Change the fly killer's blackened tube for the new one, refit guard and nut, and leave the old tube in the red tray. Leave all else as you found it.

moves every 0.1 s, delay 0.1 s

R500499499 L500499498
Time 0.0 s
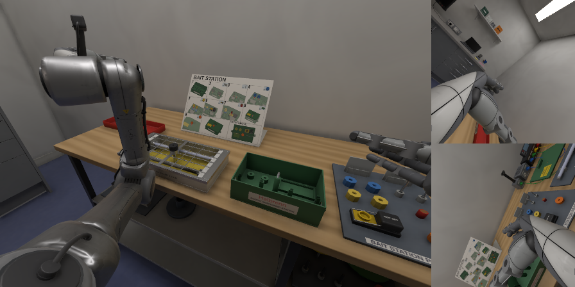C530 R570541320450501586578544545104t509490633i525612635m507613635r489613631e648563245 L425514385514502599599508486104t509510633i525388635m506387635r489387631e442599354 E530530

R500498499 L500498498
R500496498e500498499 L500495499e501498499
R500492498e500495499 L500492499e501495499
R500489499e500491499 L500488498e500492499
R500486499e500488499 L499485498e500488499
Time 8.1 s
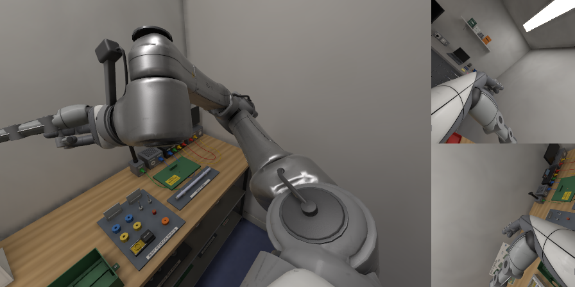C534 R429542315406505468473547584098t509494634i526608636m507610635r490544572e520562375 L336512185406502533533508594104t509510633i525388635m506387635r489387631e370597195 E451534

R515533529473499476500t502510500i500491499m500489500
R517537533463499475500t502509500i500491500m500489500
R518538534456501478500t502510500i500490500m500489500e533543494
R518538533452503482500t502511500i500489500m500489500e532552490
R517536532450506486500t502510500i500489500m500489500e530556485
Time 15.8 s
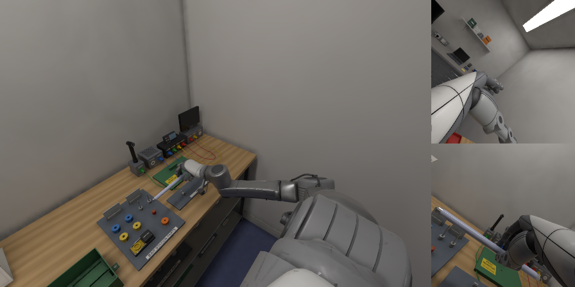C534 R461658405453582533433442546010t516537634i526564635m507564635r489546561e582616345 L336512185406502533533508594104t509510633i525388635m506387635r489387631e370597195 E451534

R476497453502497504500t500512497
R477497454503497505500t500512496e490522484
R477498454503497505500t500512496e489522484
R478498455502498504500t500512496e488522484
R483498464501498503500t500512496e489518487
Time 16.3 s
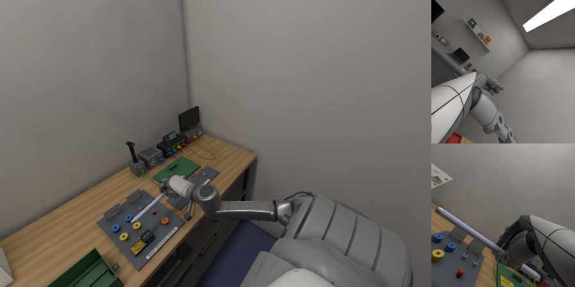C534 R448657380445576535435435540010t516537634i526564635m507564635r489546561e578627337 L336512185406502533533508594104t509510633i525388635m506387635r489387631e370597195 E451534

R488499474501498502500t500512496e491513490
R494499486t500512496e494507494
Rt500512496e497502498
Rt500512496
Rt500512496
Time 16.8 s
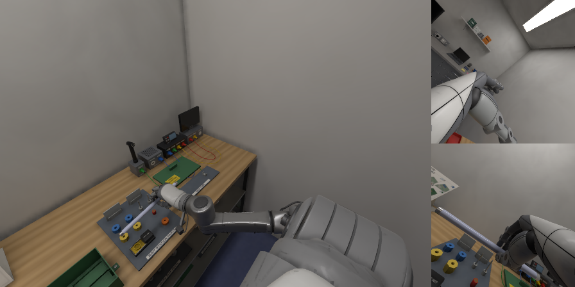C534 R444657371443574535436433538010t516537634i526564635m507564635r489546561e575633332 L336512185406502533533508594104t509510633i525388635m506387635r489387631e370597195 E451534

Rt500512496
Rt500512496
R501499500t500512496
R502500500t500512496
Rt500512496
Rt500512496
Rt500512496
Rt500511496
Rt500511496 E506502
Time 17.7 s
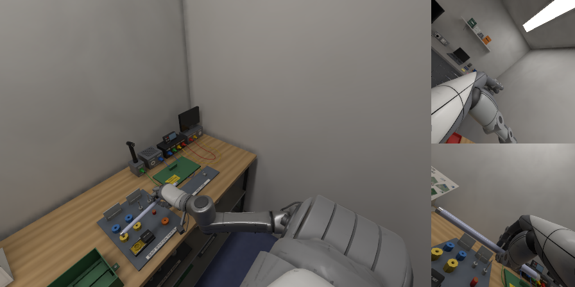C534 R444657371443574534436433538010t516537634i526564635m507564635r489546561e575633332 L336512185406502533533508594104t509510633i525388635m506387635r489387631e370597195 E451534

Rt500512496 E526506
Rt500512497 E557511
Rt500512497 E590518
Rt499512497 E619523
Rt499512496 E640528
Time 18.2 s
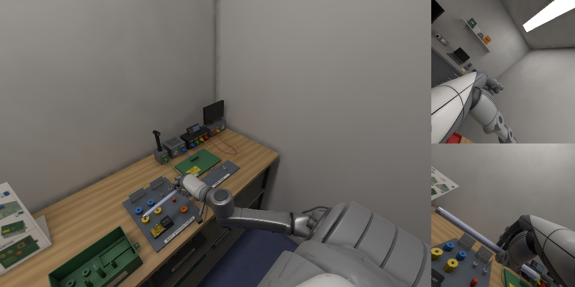C537 R472657380450574545445433550010t516537634i526564635m507564635r489546561e593632316 L330511218414502551551508586104t509510633i525388635m506387635r489387631e366597222 E462537

Rt499512496 E650530
Rt499512496 E650530
Rt499512496 E637527
Rt499512496 E615523
Rt499512496 E584517
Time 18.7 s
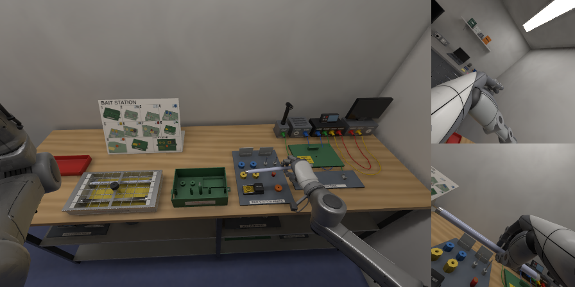C545 R585654360495574567495433574010t516537634i526564635m507564635r489546561e628629230 L370508342473502596596508526104t509510633i525388635m506387635r489387631e398594321 E506545

Rt499512496 E550510
Rt499512496
Rt499512496
Rt499512496
Rt499512496
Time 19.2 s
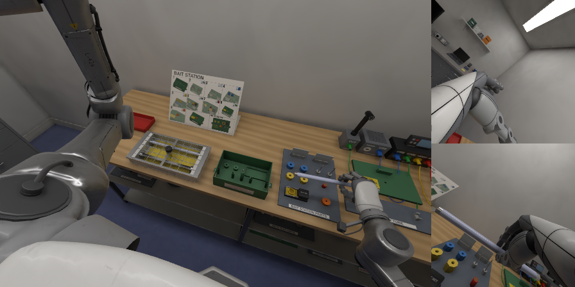C549 R619653331515574565517433572010t516537634i526564635m507564635r489546561e622628194 L409507377503502600600508497104t509510633i525388635m506387635r489387631e429593348 E523549

Rt499512496
Rt499512496
Rt499512496 B500501500
Rt499512496 B499506499
Rt499512496 B498515498
R498498500t499512496 B496525497
Rt499512496 B495535496
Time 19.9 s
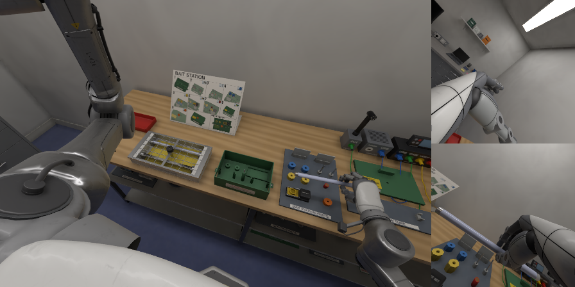C549 R619653331515574565518433572010t516537634i526564635m507564635r489546561e620628194 L409507377503502600600508497104t509510633i525388635m506387635r489387631e428593349 E524549

Rt499512496 B494544494
Rt499512496 B493552493
Rt499512496 B491557492
Rt499512496 B491562492
Rt499511496 B491566492
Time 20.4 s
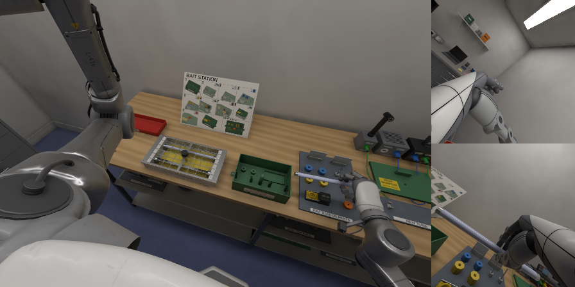C549 R619653331515574565517433572010t516537634i526564635m507564635r489546561e622628194 L409507377503502600600508497104t509510633i525388635m506387635r489387631e429593348 E524549

Rt498511496 B490568492
Rt498512496 B490568491
Rt498512497 B491566491
Rt498512497 B491563492
Rt498512497 B491559493
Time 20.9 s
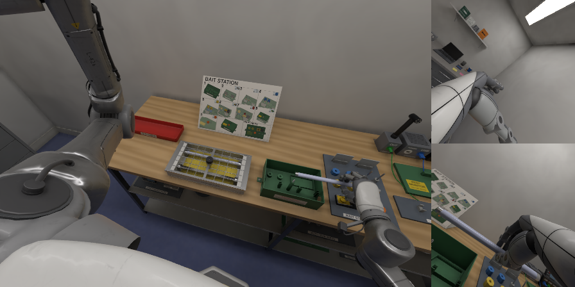C549 R620652331516574565517433572010t516537634i526564635m506564635r489546561e623628194 L409507377503502600600507497104t509510633i525388635m506387635r489387631e430593348 E524549

Rt498512496 B492553493
Rt498512496 B494545494
Rt498512496 B495536495
Rt498512496 B496528496
Rt498512496 B497518498
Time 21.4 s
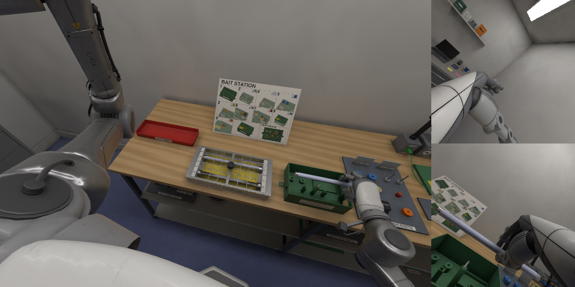C549 R620652331516574565517433572010t516537634i526564635m506564635r489546561e623628194 L409508377503502600600507497104t509510633i525388635m506387635r489387631e431593348 E524549

Rt498512496 B499508499
Rt498512496
Rt498512496
Rt498512496
Rt498512496
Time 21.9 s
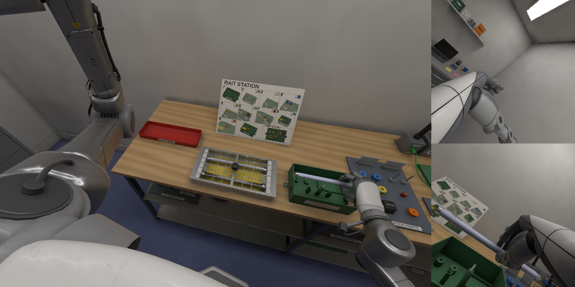C549 R620653331515574565517433572010t516537634i526564635m506564635r489546561e622628194 L409507377503502600600508497104t509510633i525388635m506387635r489387631e429593348 E524549

Rt498512496
Rt498512496
Rt498512496
Rt498512496
Rt498512496
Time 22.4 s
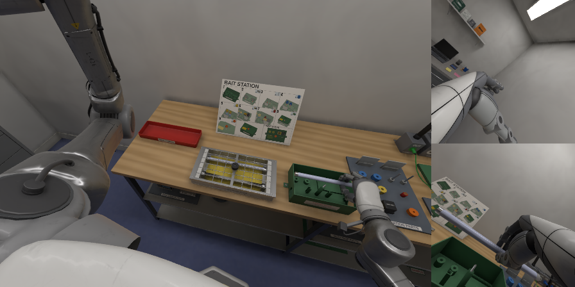C549 R619652331515574565517433572010t516537634i526564635m506564635r489546561e622628194 L409507377503502600600508497104t509510633i525388635m506387635r489387631e430593348 E524549

Rt498512496
Rt498512496 Lr500501500
Rt498512496 Lr499519501
Rt498512496 Lr499551488
Rt498512496 Li501500500r500567456
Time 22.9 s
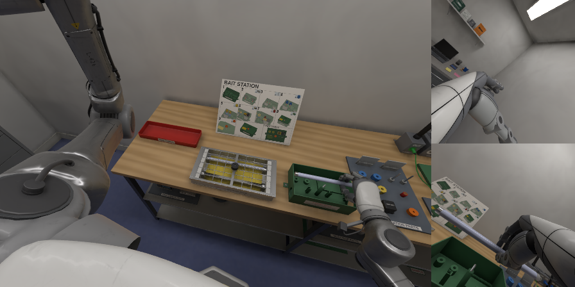C549 R619652331515574565517433572010t516537634i526564635m506564635r489546561e622628194 L409507377503502600600508497104t509510633i525388635m506387635r488398632e429593348 E524549

Rt498512496 Lr501549446
Rt497512496 Lr502520457
Rt497512496
Rt497512496 Lr501501493
Rt497512496 L500499499500500501500t500497501i500502501m500501500r500499495
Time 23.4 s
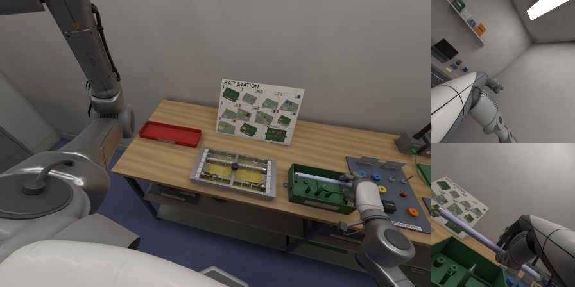C549 R619653331515574565517433572010t516537634i526564635m506564635r489546561e622628194 L409507377503502600600508497104t509510633i526388635m506387635r489458576e429593348 E524549

Rt497512496 L507498502498500507500t501493501i500505501m500505500e509504501
Rt497512496 L517496505497499515500t502490501i500509501m500508500e510506499
Rt497512496 L531494509496498526500t502489500i500509500m500511500e494512493
Rt497512496 L542494512496497536500t502491499m500511500e477515486
Rt497512496 L549495512497498542500t501491500m500511500e466514482
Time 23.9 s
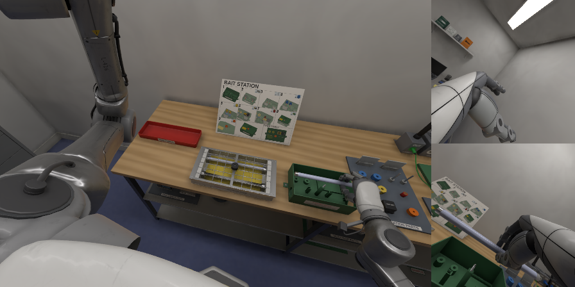C549 R619652331515574565517433572010t516537634i526564635m506564635r489546561e622628194 L418506381499508600593536498084t511498634i525400638m506397635r489457572e430595347 E524549

Rt497512496 L554496511498499546500t501491500i500502498m500511500e462509481
Rt497512496 L556499507499500547500t502490500i500506499m500511500e459502481
Rt497512496i499495499 L557502504500501547500t502490500i500509500m500511500e458494483
Rt497512496 L558505501502502546500t501497500i500510500m500505500e459488484
Rt497512496 L557507498503503543500t500497500i500511500m500505500e464483487
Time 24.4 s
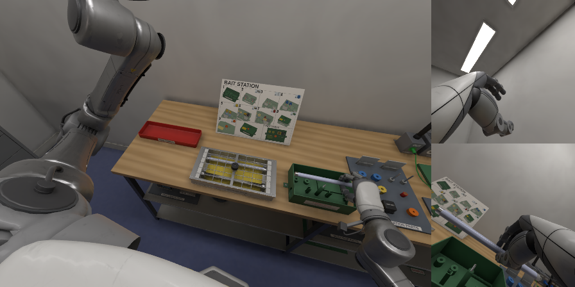C549 R619652331515574565517433572010t516537634i526564635m506564635r489546561e622628194 L448505385489506599535594499057t513484634i526407635m506414635r489457572e410596339 E524549

Rt497512496i499494498 L556510495504505540500t500498500i500505500e468480488
Rt497511496 L554512493505507538500i500505500e472478490
Rt497511496 L553515491506508535500t500497500i500502500m500502500r500500499e476478492
Rt497512496 L552517488506509533500t500501500i500501500m501500500e482477495
Rt497512496i499495498m500495498 L551519486506509531500t500499500i500501500e487478498
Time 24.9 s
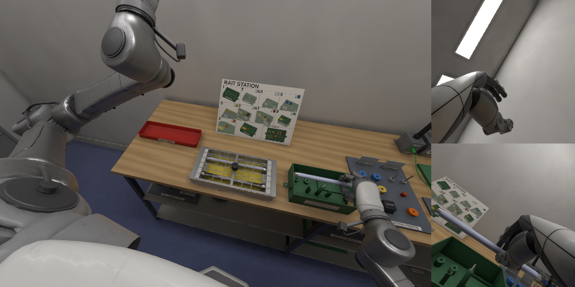C549 R619652331515574565517433572010t516537634i526564635m506564635r489546561e622628194 L477511383497491600466594508048t513482634i526417635m506418635r489457571e395586334 E524549

Rt497512496 L549522485506510529500m500499500e491480500
Rt497512496 L547524484506511527500t500499500r500500501e494482501
Rt497512497 L545526483507512526500e497483502
Rt497512497 L543528483508512526500e499484503
Rt497512497 L541531482508512526500e500485504
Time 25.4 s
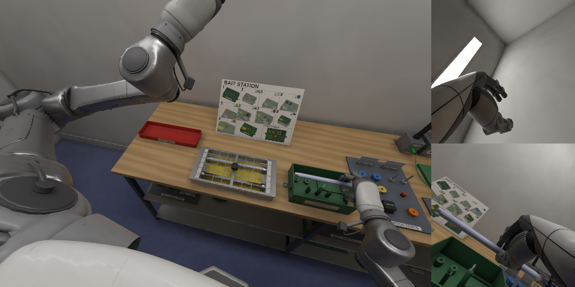C549 R619652331515574565517433572010t516537634i526564635m507564635r489546561e622628194 L504524375521482596427563527048t513481634i526417635m507417635r489457572e392576335 E524549

Rt497512496 L538533481508512524500e502487505
Rt496512496 L536536481509513524500e503488505
Rt496512496 L534539482509513524500e504488506
Rt496512496 L531540483510513524500e508485508
Rt496512496 L529542483510513524500
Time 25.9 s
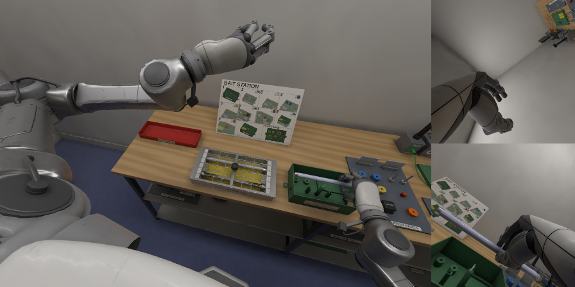C549 R619653331515574565517433572010t516537634i526564635m507564635r489546561e622628194 L525544366548482586416520551048t513481634i526417635m507417635r489457572e394570338 E524549

Rt496512496 L526544483510514524500
Rt496512496 L523546485511514524500
Rt496512496 L520548486512515524500
Rt496512496 L517549488513516524500
Rt496512496 L515550489513516524500
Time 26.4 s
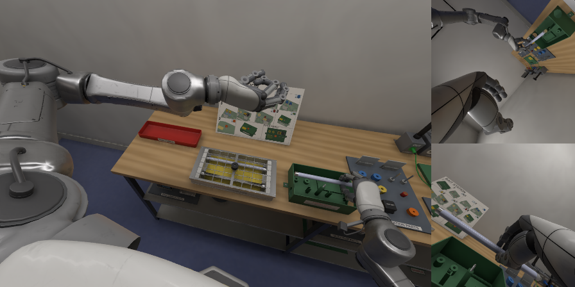C549 R619652331515574565517433572010t516537634i526564635m507564635r489546561e622628194 L539569357573491567433473569048t513481634i526417635m507417635r489457572e399561343 E524549

Rt496512496 L512551490514516524500
Rt496512496 L508551492514517525500
Rt496512496 L504552495514519526500
Rt496512496 L501552497515520526500e538476514
Rt496512496 L498552500515521527500
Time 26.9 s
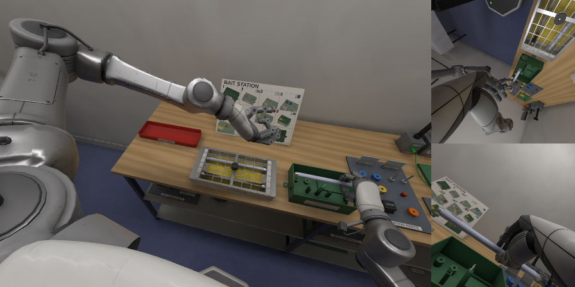C549 R619652331515574565517433572010t516537634i526564635m507564635r489546561e622628194 L545599353590513541478432570048t513481634i526417635m507417635r489457572e413546350 E524549

Rt496512496 L495551503515522529500
Rt496512496 L492550505516523530500
Rt496512496 L489549507516525532500
Rt496512496 L486547510515527535500
Rt496512496 L484544512515529537500e573487504
